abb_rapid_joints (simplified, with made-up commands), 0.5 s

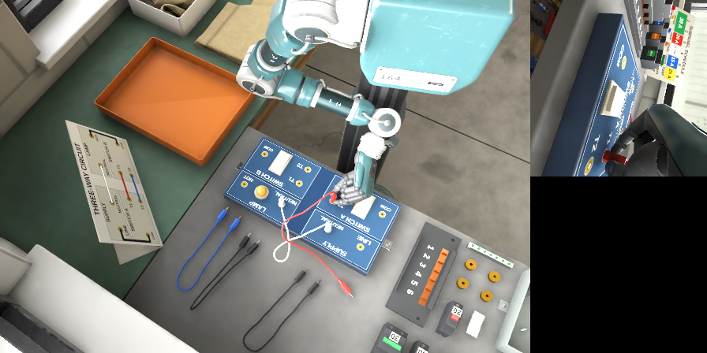R joints -17 26 -79 108 -70 -93 35, 171 -68 48, 38 -71 -59, 86 51 -7, 0, tips 15 36 124, 16 58 126, 7 45 62, -10 44 55, -22 42 51. Torso joints 882. Base. Camera 634 -102 1113, -41 -13 -90, -21 98 -5
MoveAbsJ [-16.6,26.0,-78.9,107.8,-69.6,-93.1,34.5], v10, fine, tool0;
g_MoveTo 0.3;
Set_thumb [15.3,36.2,124.0];
Set_index [16.4,58.2,125.5];
Set_middle [6.7,44.9,62.3];
Set_ring [-10.1,43.6,55.4];
Set_little [-21.8,41.9,50.5];
Set_torso [881.7];
Set_base [0.0,0.0,0.0];

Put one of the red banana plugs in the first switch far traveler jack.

MoveAbsJ [-16.6,25.9,-79.0,107.7,-69.7,-93.2,34.5], v10, fine, tool0;
g_MoveTo 7.0;
Set_thumb [13.9,30.9,123.7];
Set_index [14.9,64.5,125.0];
Set_middle [6.7,44.4,64.3];
Set_ring [-10.2,42.6,57.3];
Set_little [-21.6,41.4,52.1];
Set_base [0.0,0.1,0.0];
